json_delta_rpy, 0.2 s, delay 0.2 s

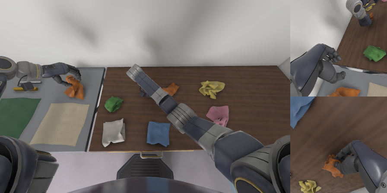R 513 -100 859, 9 -92 -38, -4 38 -92, 0, tips 15 40 124, 22 55 127, 5 55 126, -13 47 122, -28 49 109. L 496 365 1000, 15 -19 -97, -61 76 -24, 36, tips 15 -21 124, 21 -72 125, 4 -72 125, -12 -72 122, -28 -74 109. Base. Head 0 57. Camera 103 2 1471, 54 0 -84, 0 -100 0

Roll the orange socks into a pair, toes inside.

{"right": {"position": {"x": 0.0, "y": -0.5, "z": 0.5}, "rotation": {"roll": -3.3, "pitch": -0.4, "yaw": 0.5}}}
